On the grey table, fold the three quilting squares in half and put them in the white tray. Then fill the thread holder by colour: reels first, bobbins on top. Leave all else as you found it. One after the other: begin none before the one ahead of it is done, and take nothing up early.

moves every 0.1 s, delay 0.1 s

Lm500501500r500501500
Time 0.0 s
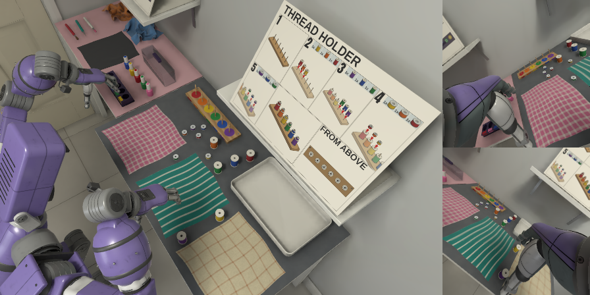C556 R456717345500600500575500566096t515488623i521606624m504606625r487607622e456718275 L397716449500600500425500434096t515512623i521394624m504394625r487393622e322716448

R499502506t500502501i500499501m500499500r500498500 L500502501t500497501i500502501r500502500
R497504515t500509502i500495501m500497500r500495500 L501505502t500492502i500504501m500502500r500503500
R495507523500501500500t500504501i500496501m500495500 L502508503t500498500i500501500m500501500
R494509529t500509502i500492502m500495500r500495500 L503510504500501500500t500492502i500505501m500505500r500502500
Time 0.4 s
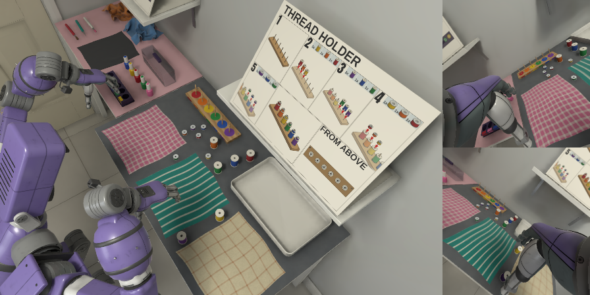C556 R455718349500600500575500566095t515493625i521602625m504604625r488603622e457717277 L397717449500600500425500434096t515507625i521398625m504395625r488396622e322716449

R493511533500501500500t500501500i500497500m500498500r500498500 L504512504t500501500i500501500m500503500
R492512537500501500500t500501500i500499500r500496500 L504514505i500501500m500501500
R492514540500501500500t500508501i500497500m500497500 L504515506500501500500t500501500i500501500m500501500r500502500
R492515541500501500500t500500499i500499500e502494532 L504516506t500494501i500504501m500502500r500504500
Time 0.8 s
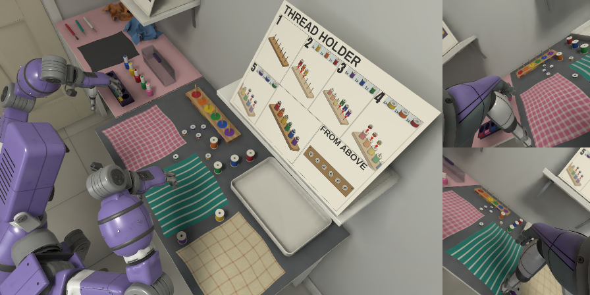C556 R452723364500600500577500564088t515496625i521598626m504601625r488598622e459715288 L399723451500600500424500435093t515507625i521399625m504398625r488397622e322719449

R491516544501501500500t500501499i500497499m500495500r500497500 L505518507500501500500t500499500i500502500m500503500r500502500
R491516544501502500500t500499500i500499500m500499500r500496500 L505519507500501500500t500497500i500503500r500503500
R490518546t500513501i500492501m500495500 L505520508500501500500t500490501i500507501m500504500
R490518546500501500500t500501500i500499500m500499500r500498500 L506521508500501500500t500501500i500501500m500501500r500503500
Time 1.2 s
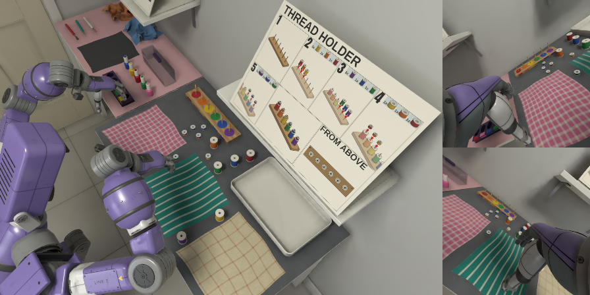C556 R448730382500600500578501563081t515500625i521595626m504597625r488594622e460714303 L401730454500600500423500436085t515503625i521403626m504401625r488401622e320723451

R491519544500501500500t500507500i500496500m500497500r500498500 L506521508500501500500t500495500i500504500m500503500r500503500
R492518542501502499500t500495499i500502499m500497500r500498500 L506521507500501500500t500504498i500499499
R492519541t500500499i500499500m500498500r500497500 L506522508500501499500t500501498i500500499m500503500r500502500e494507501
R492519538501501500500t500509500i500494500m500496500r500497500 L505521508500501499500t500502500i500501500r500503500e494509501
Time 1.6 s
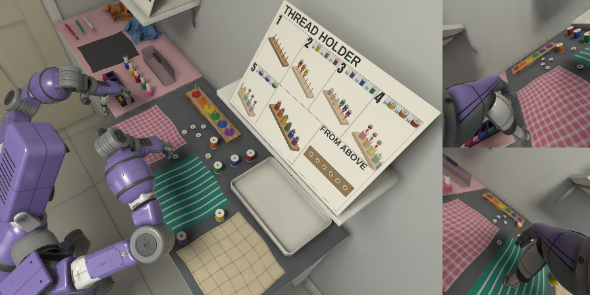C556 R444738401500600500579500561073t515504625i521591626m504593625r488592622e457714320 L403739457500600500422500438079t515500625i521407626m504404625r488404621e320728451

R492518534t500500499i500498500m500497500 L505521507500502500500t500491501i500507500m500505500e496508501
R494518531500501500500t500504500i500498500r500498500 L506522508t500496500i500502500m500501500r500503500e499508501
R495517525t500509500i500495500m500495500r500498500 L506520508500501500500t500490500i500504500m500502500e499509501
R495517520501501500500t500501500i500500499m500499500r500498500 L505519507t500503499i500499500m500502500r500502500
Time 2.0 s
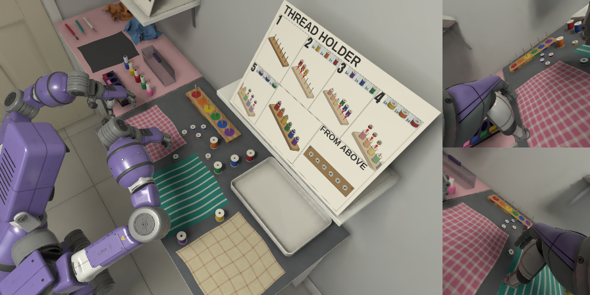C556 R441745415500600499580501560065t515508625i521588626m504590625r488589622e454717333 L405748461500600500421500439071t515495625i521411625m504408625r488408621e318731452

R496517516t500503500i500497500m500498500 L505518507500501500500t500499500i500502500m500502500r500502500
R497517512t500495500i500501500m500498500r500498500 L505518507500501500500t500495500i500505500m500503500r500503500
R498518510m500498500 L504516506t500499500i500501500
R498519510i500500499m500498500r500498500 L504515505500501500500t500498500i500502500r500503500
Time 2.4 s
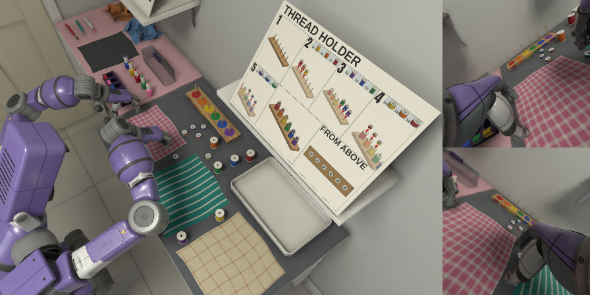C556 R439753421500600500581500559060t515511625i521585626m504586625r488587622e452720339 L408756463500600500420499440064t515491625i521414625m504410625r488411621e318735452

R498519509500501500500i500499500 L503513505t500493500i500505500m500504500
R499518507t500498500 L503512504t500501500i500501500m500501500r500504500
R499514505t500501500i500498501 L503509503t500494499i500504500m500503500
R499511503t500505500i500496500m500498500 L502507502500501499500t500503499i500499500
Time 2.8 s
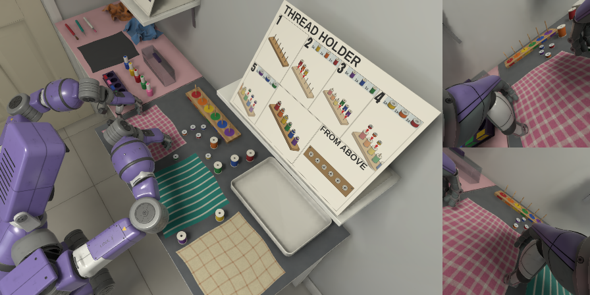C556 R439761425500600500581500559062t515508625i521584625m504585625r488585622e451724342 L409761465500600500419499441059t515489625i521417626m504413625r488414621e318737452

R500507502t500499500i500500499m500499500 L502504501m500502500
R500502501t500505500i500498500m500498500
Rt500499499i500502500m500501500 L500500500
Rm500501500
Ri500502500
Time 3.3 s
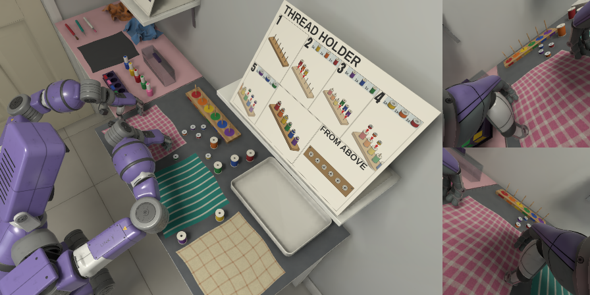C556 R439763426500600500581500559056t515512625i521582625m504583625r488585622e451725343 L410763466500600500419500442060t515491624i521416626m504415625r488415621e318738452

R500501500t500499500 L500501500
R500502500 L500502500
R500504500 L500504500
R500506500 L500506500
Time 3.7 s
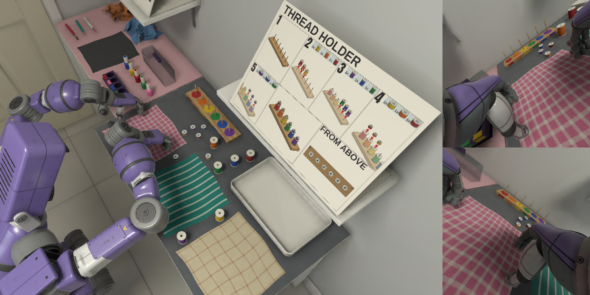C556 R438763426500600500581500559060t515510624i521584625m504584625r488585622e451725343 L409763466500600500419500442060t515491624i521416626m504415625r488415621e318738452

R500507500 L500507500
R500507500 L500507500
R500507500 L500506500
R500507500 L500506500
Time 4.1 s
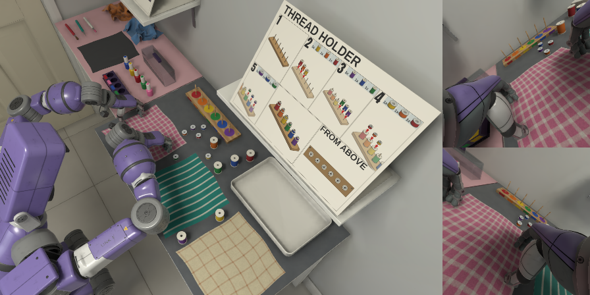C556 R438766426500600500581500558060t515510624i521584625m504584625r488585622e451727343 L409766466500600500419500442060t515491624i521416626m504415625r488415621e317740452

R500506500 L500505500
R500504500 L500504500
R500503500 L500503500
R500503500
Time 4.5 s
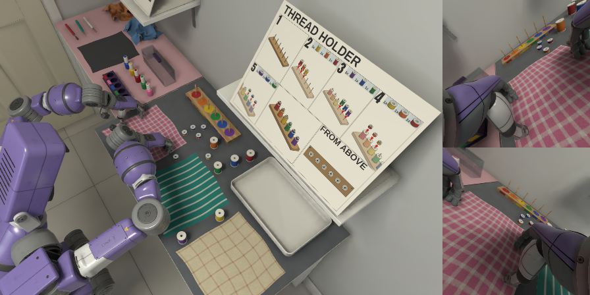C556 R439768426500600500581500559060t515510624i521584625m504584625r488585622e452728343 L410768466501600500419500442060t515491624i521416626m504415625r488415621e317740452

Lm500501500
L500502501500500501500
Li500499500
Rt500501501 Lt500498501i501500500
Rt500501500r500494500 Lr500504500
Rt500513499i500493500m500497500 Lt500487500i500506500m500503500r500506500
Rt501524496i500487499m500493499 Lt501476497i499513499m500506500
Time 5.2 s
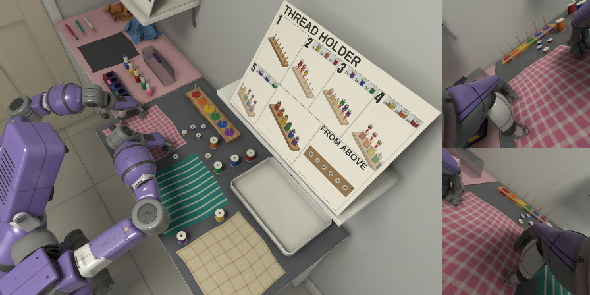C556 R439768426500600500581500559059t515510625i521584625m504584625r488584622e452728343 L409768466500600500419501442059t516490625i522416625m504416625r488416621e317740452

Rt502532493i500482498m500489499r500497500 Lt502465492i499519497m500510499
Rt502528492i500483496m500486498r500494500 Lt503467490i499520496m500513498r500505500
Rt499485503i500503500m500496501r500497500 Lt499514502i500495501m500504500r500502500
Ri500510502 Lm500501501
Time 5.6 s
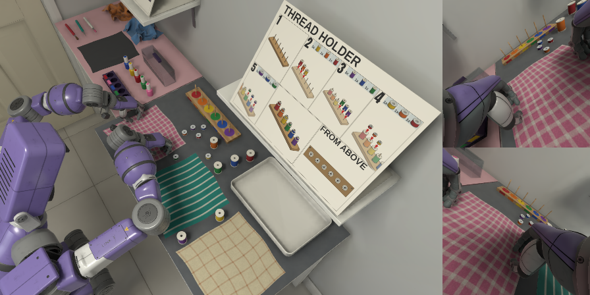C556 R439768426500600500581500558015t517541618i521567624m504576624r488577622e452728343 L410768466500600500419500442013t517458618i521436623m504424624r488422622e317740452

Ri500510502 Lm499498502
Rm499501502r500501500 L500502500i501492501
Rt500494501i500502500 Li501494501
R500500500500500500500t500494501 L500500500500500500500m500498501
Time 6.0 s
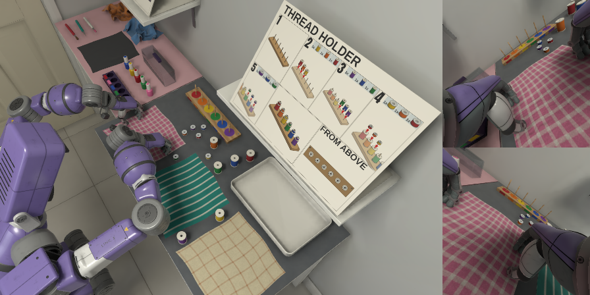C556 R439768426500600500581500559040t515521624i521576625m504575625r488576622e452728343 L409768466500600500419501442041t515481624i521426625m504425625r488423622e317740452

R501501500i500500501m500502501 Li500496500
L501501501
Rt500501500i500499500 Li500501500
Rm500503500 Li500503500m500497501
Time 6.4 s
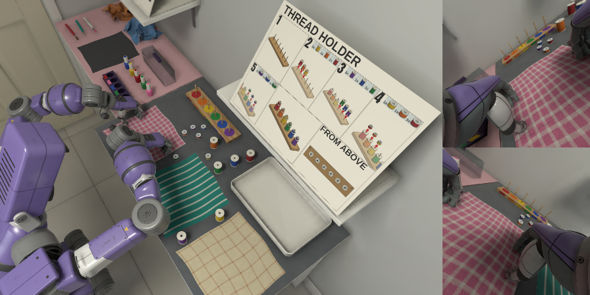C556 R439768426500600501581499559045t515516625i521577626m504575626r488577622e452728343 L409768466501600500419501442044t515482624i521421625m504425625r488423622e317740452

Rt500502500i500499500m500501500r500499500 L500501500t500499500i500502500m500499500r500501500
R500502500t500501500i500499500m500499500 Lt500498500m500501500r500504500
R500503500t500506499i500497499m500498499r500493500 L500502500t500493499i500503499m500503499r500506500
Rt500513498i500493499m500496499 L500503500t501487498i499507499m500505499
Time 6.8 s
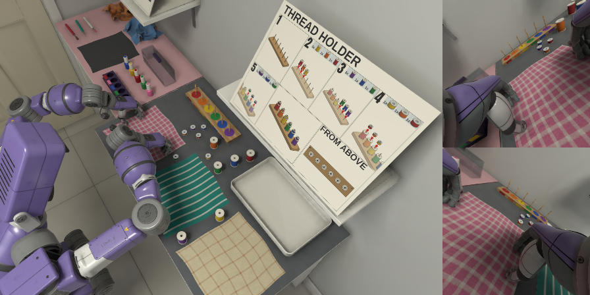C556 R439768426500600501581500559044t515516625i521575626m504575625r488576622e452728343 L409768466501600501419501442043t515482624i521423626m504425625r488425622e317740452

R500504500499500500500t501519496i500491498m500494498 L500503500499500501500t501480496i499511498m500507498r500503500
Rt501518496i500492498m500495499r500497500 Lt501484497m500506499r500502500
Rt501516497i500493499m500495500r500497500 L500503501t500490498i500509499m500506500r500504500
Rt501507499i500496500r500497500 Lt499514503i501499501m500497501r500498500
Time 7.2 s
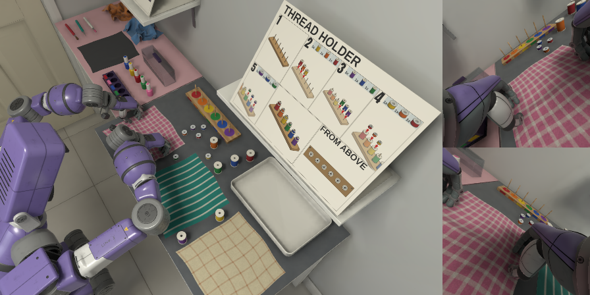C556 R439768426500600500581500559024t516529622i521566624m504570624r488569622e451728343 L410768466500600500419500442018t516464621i520430624m504432624r488430621e317740452

Rt500499501i500499501m500497501r500496500 Li501498502
Ri500500501m500496501r500496500 Lt499510503i500500501m500497501r500499500
Rt499496501i500501500m500497500r500498500 Lt500500501i500499501r500505500
Rt499494502i500503501m500499500r500502500 Lt500492499i500502499m500502500
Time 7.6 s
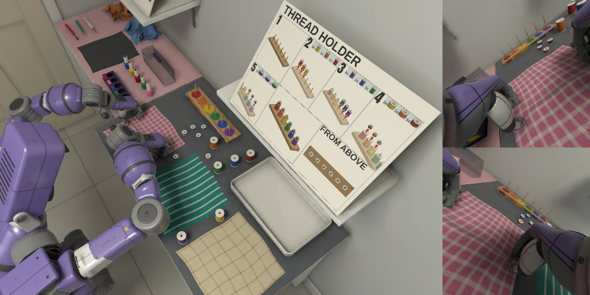C556 R439768426501600500581499559016t516535622i521563624m504569625r488565622e451728343 L409768466501600500419500442031t515476624i521430625m504430625r488429622e317740452

Rt499491502i500505501m500501500r500505500 Lt501487497i500505498m500504499r500504500
Rt500495502i500502501r500502500 Li500505499
Rt500500501i500501500m500499500r500497500 Lt501485496i499507499m500506499
Rt501506499i500497500m500498500 Lt501486495i499508498m500508498r500501500
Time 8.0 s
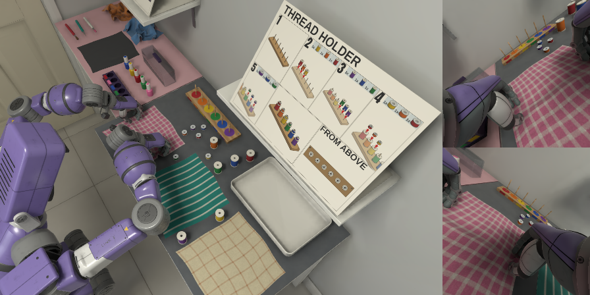C556 R439768426501600500581499559022t515530623i521565625m504569625r488568622e451728343 L410768466500600500419500442018t516465622i521434624m504430625r488434622e317741452

Rt501511497i500494498m500496499r500496500 Lt501490497m500507499r500502500
Rt501512497 Lt500498500i500503500r500503500
Rt501516494i499489497m500493498 Lt498516506i501493503m500496502r500501500
Rt502516493i499490497m500492498r500499500 Lt499514505m500498501r500501500
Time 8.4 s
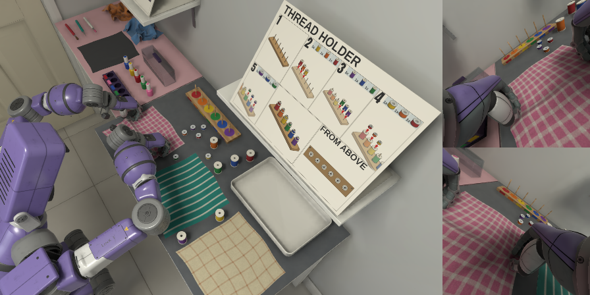C556 R439768426500600500581500558010t516539621i521560623m504568624r488563622e451728343 L410768466500600500419500442000t517453619i520441623m504436624r488436622e317741452

Rt502518491i500488496m500490498r500498500 Lt500501501i500499501m500501501r500502500
Rt502514493r500497500 Lt500503501i500499501m500502501
Rt502511495 Li500500501m500503501
Rt502508497i499490497m500498500r500497500 Lm500504501
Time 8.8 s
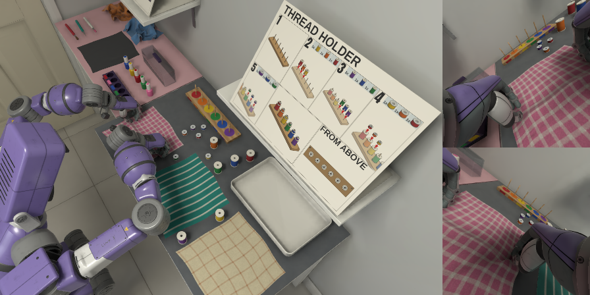C556 R439768425500600500581500558000t516550617i521556623m504558622r488561622e452728343 L409768466500600500419500442010t516462623i521440624m504435625r488438622e317741452

Rt501504499i499493498m500500501r500497500 Lt500498500m500501500r499502500
Rt501501501i499495499 Lt501487496i500505498m500503498r499503500
Rt501498502i500497500m500501501r500498500 Lt502481494i500510497m500505498
Rt501498502m500501501r500498500 Lt502485494
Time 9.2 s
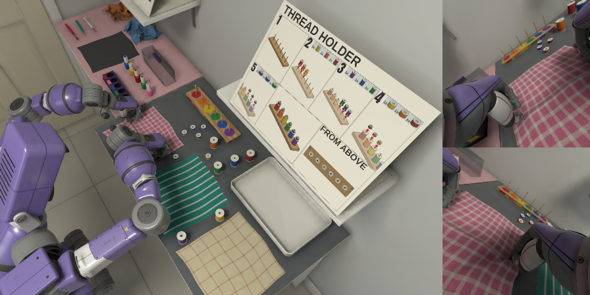C556 R439768426500600500581500558000t515548619i521556623m504557623r488557622e452728343 L410768466500600500419500442008t516462623i521440625m504437625r487440622e317740452

Rt501500501i500496499m500500501 Lt502486494i500511496m500505499
Rr500498500 Lt499512504i500496501m500500502
Rt500500501 Lt499509503i499500500m500498501r500502500
Rm500499500 Lt500499500i499505499m501500500r500503500
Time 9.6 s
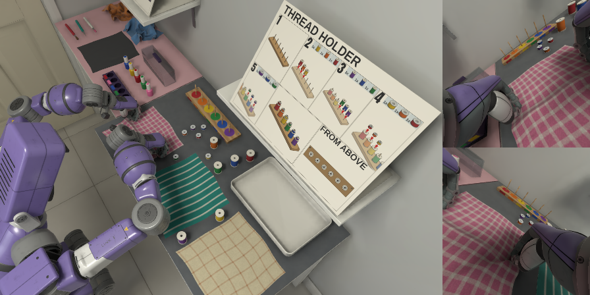C556 R439768426500600500581500558000t516547621i521556624m504558624r488555622e451728343 L409768466500600500419500442000t516453620i521443624m504442624r487442621e317741452

Rt501507497i499492497m500497499r500499500 Lt499504502i500500501m500502501r500501500
Li500497501
Ri499492498r500499500 Lt500503501i501500500m500499500r500501500
Rt501505498 Lt502488496i500506498m500502499r500503500
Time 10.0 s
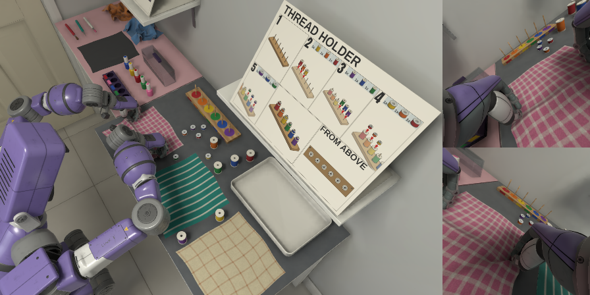C556 R439768426500600500581500558000t516548621i521556624m504556624r488554622e451728343 L410768466500600500419500442003t515460623i521443625m504442625r487443622e317740452

Ri500493498 Lt503480492i499511496m500505498
Rt501507498i500492497m500499500r500499500 Lt502482492i499512496m500505498
Rt503517492i499486494m500496498 Lt503478487i499517493m500506497
Rt504523487i499482492m500493497 Lt500507504i500501501m500500502r500504500
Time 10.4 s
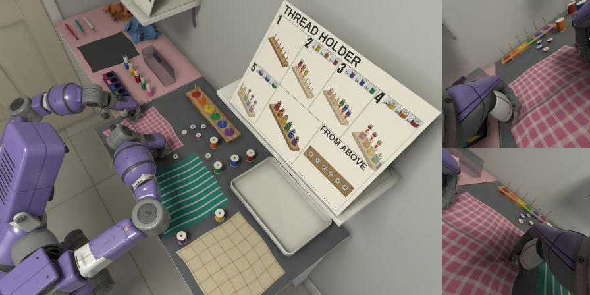C556 R439768426500600500581500558000t515547621i521555625m504555623r488553622e451728343 L410768466500600500419500442000t515451621i521443624m504445623r487446622e317741452

Rt504523486i499481491r500499500 Lt500507505i500498501m500501503r500505500
Rt504521488i496482492 Lt500505504m500502502r501505500
Rt504515491i496488494m501494498r500499500 Lt500498501m500505500r501504500
Rt501483508i499506503m501503503r500498500 Lt501494498i500504499m500502499r500499500
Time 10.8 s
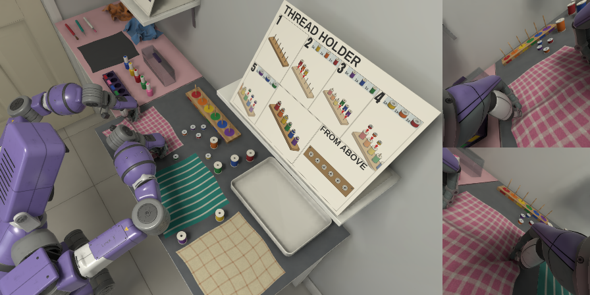C556 R439768426500600500581500559000t514556617i522549623m503554623r488552622e451728343 L410768466500600500419500442000t515457625i521443625m504446625r487451622e317740452

Rt500487508i497503503m500499502r500495500 Lt502480491i500513496m501506497r500499500
Rm500499502 Lt504470483i499519492m501510495
Rt501491505i499499501m500497501 Lt505469481i498521490m501511494
Rt501492504i499497500m501495500 Lt504472483i498521490m501509495
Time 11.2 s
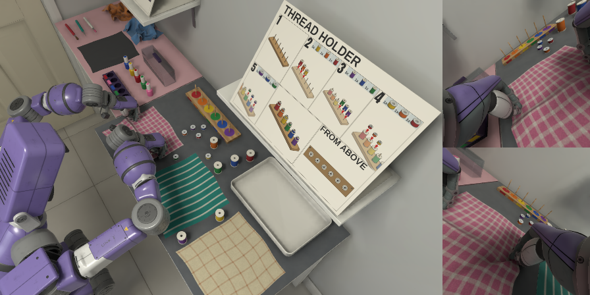C556 R439768426500600500581500559000t514555620i522550625m503553625r488548622e451728343 L410768466500600500419500442000t515450622i522443626m504449625r488451622e317740452

Rm501497500
Rt503502499i498492497m501496498 Li496519491m500508496
Rt504516491i497483492m501492495
R500500501500500500500t506524485i496477489m501489494 L500501500500500500500i497520491
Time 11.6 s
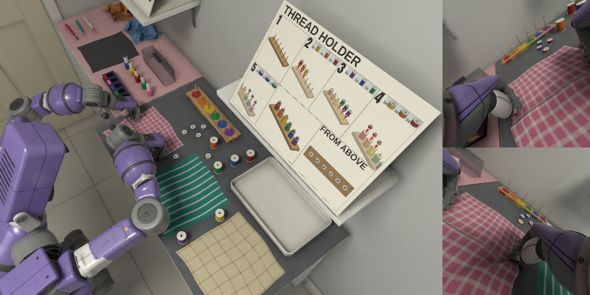C556 R439768426501600500581499559000t514554621i522551626m503552626r488547622e451728343 L410768466500600500419500442000t515448621i522444625m505450624r488451622e317740452

R500500500
Ri497480490 Lt504478486i495517492
Rt506522487 Lt504487491i496509495
Ri497480490m503490495 Lt503490493i496506497
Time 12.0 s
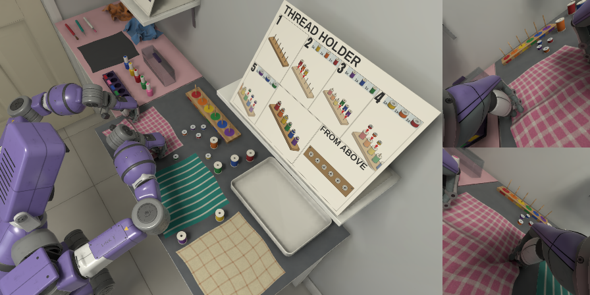C556 R439768426501600500581499559000t513557620i522548625m502550625r488547622e451728343 L410768466500600500419500442000t516435615i524455621m504453622r488451622e317741452

Rt507522487 Lt503492494
Lt502498499i497503499m500501500r500498500
Lt501505504i500500499m500499501
Lt500512508i501496500m500496502
